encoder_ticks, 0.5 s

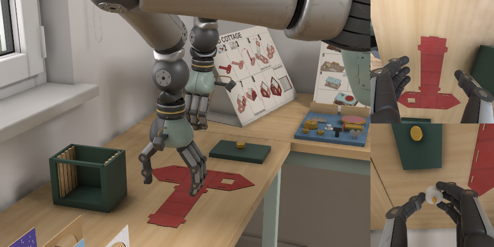R joints 99 12 -119 75 -64 12 45, 620 -80 91, 7 1 -100, -34 94 -1, 30, tips 0 -21 144, 23 16 145, 0 27 147, -23 16 145. L joints 104 45 -124 119 -64 -3 1, 443 232 74, 1 0 -100, 94 35 0, 92, tips 0 56 145, 23 -54 147, 0 -54 147, -23 -54 147. Torso joints 725. Base. Camera -248 1003 550, 61 -72 -32, -77 -64 -1
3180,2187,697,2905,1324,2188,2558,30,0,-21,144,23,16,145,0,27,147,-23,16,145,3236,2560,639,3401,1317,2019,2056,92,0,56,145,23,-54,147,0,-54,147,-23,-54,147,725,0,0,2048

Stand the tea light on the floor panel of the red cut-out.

3164,2117,761,3018,1286,2125,2727,15,0,-12,141,23,17,145,0,16,144,-23,15,145,3237,2560,639,3401,1316,2020,2056,93,0,56,145,23,-54,147,0,-54,147,-23,-54,147,724,0,0,2048
